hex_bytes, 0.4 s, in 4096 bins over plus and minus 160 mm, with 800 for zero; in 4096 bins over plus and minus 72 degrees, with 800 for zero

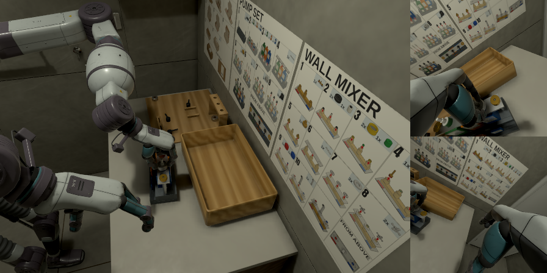R -184 500 264, 1 100 0, 99 -1 12, 119, tips 21 -14 152, 30 130 154, 6 130 154. L -133 676 574, -2 100 1, -96 -2 -28, 13, tips 22 -35 153, 23 -83 155, 9 -54 80. Camera 1711, 2 69 72, 100 -2 0

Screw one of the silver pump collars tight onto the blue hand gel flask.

80080180080080080000080080080080080080080080080080D8017EF809804C55FFF8008008008008008008007F37F8
